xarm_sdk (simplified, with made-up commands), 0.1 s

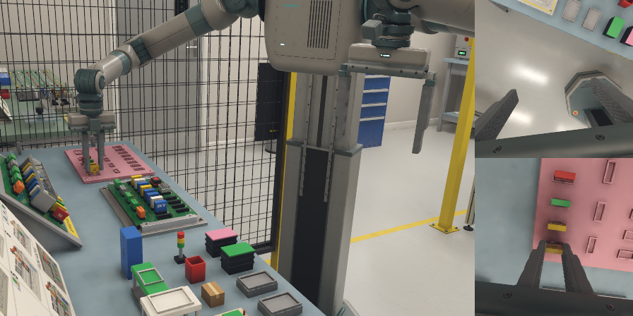R 449 -518 41, 0 0 -100, -86 50 0, 28. L 542 334 299, 0 0 -100, 0 -100 0, 128. Base. Camera 1381 531 514, -82 -48 -30, -52 86 4
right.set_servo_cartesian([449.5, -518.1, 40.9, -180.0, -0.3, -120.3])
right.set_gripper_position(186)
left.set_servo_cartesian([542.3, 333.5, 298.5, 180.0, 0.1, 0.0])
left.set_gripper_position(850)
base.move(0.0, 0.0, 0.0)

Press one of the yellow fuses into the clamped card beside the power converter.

right.set_servo_cartesian([451.2, -499.3, 76.8, -179.9, -0.3, -120.3])
right.set_gripper_position(0)
left.set_servo_cartesian([542.0, 333.4, 298.7, 179.9, 0.2, 0.0])
base.move(0.0, -0.2, 0.0)
